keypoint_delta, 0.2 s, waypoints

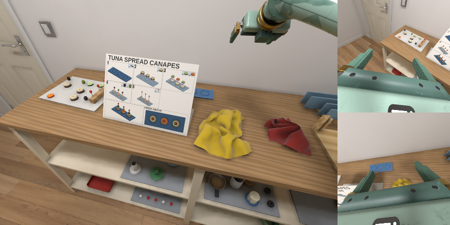R 279 166 561, 12 65 75, 99 -1 -15, 110. L -553 207 186, -32 43 85, 95 12 30, 110. Base. Head 5 42. Camera 532, 0 66 75, 100 0 0

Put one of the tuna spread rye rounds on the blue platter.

R499501501500500500500500500 L499501501500499500500500500 B514517516
